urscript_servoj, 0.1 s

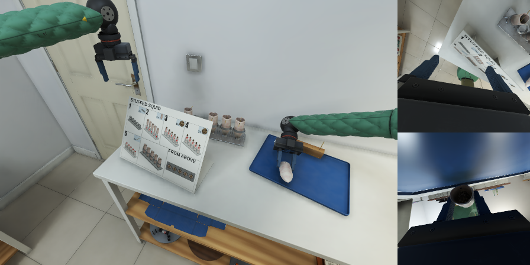R joints 92 51 -124 87 142 -102 -135, 639 -373 49, -85 31 -43, -34 -94 0, 44. L joints 105 50 -92 97 -80 98 -133, 806 298 375, 0 0 -100, 0 -100 0, 110. Torso joints 728. Base. Camera 151 -1 638, 77 0 -63, 0 -100 0
servoj([1.6051, 0.8949, -2.1556, 1.5166, 2.4705, -1.7852, -2.3607]) # right
rq_move(153) # right
servoj([1.8350, 0.8812, -1.6102, 1.6966, -1.3896, 1.7074, -2.3172]) # left
rq_move(0) # left
set_torso([0.728])
set_base([0.000, 0.000, 0.0000])

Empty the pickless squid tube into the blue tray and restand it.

servoj([1.5981, 0.8896, -2.1528, 1.5054, 2.4895, -1.8074, -2.3605]) # right
rq_move(175) # right
set_base([0.000, 0.000, -0.0001])
